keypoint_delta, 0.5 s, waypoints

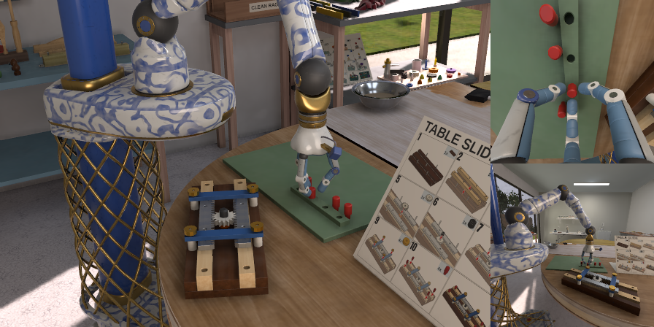R 121 615 1179, 0 100 0, -100 -1 7, 24, tips 0 -20 147, 17 10 147, -17 10 147. Base. Camera 1426, -2 42 91, 100 4 0

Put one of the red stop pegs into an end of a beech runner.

R500508499496500501505500501t500500500i500500500m500500500
